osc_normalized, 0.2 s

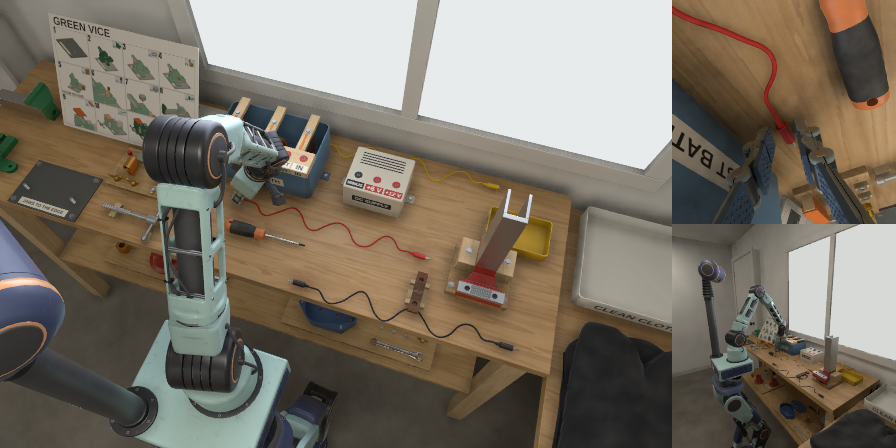R 470 172 28, 9 43 -90, -98 21 0, 25. Base. Camera -104 -283 1091, 46 16 -87, 31 -95 -1

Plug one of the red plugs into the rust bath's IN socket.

[-0.005, 0.004, -0.030, 0.000, 0.000, 0.000, 0.64, 0.000, 0.000, 0.000]
